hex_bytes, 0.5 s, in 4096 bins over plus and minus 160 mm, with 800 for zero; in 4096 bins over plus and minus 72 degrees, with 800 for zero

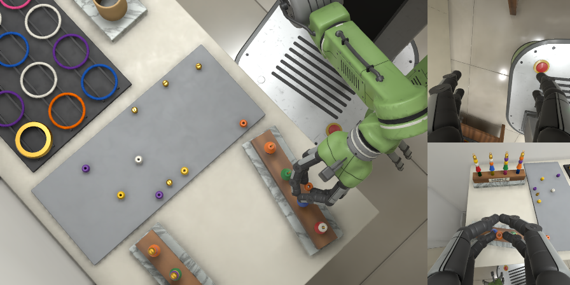R 159 1196 90, -49 77 -41, -64 0 77, 0, tips 18 -5 146, 18 8 146, -18 14 147, -18 -13 147. L 428 1753 245, 18 98 -10, -79 20 57, 126, tips 18 74 147, 18 -74 147, -18 -74 147, -18 74 147. Base. Camera 2146, 0 99 14, 100 0 0

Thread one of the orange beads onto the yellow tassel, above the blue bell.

7717628708047F97F2FF1800800800800800800800800800800800800800800800800800800000800800800800800800800800800800800800800800800
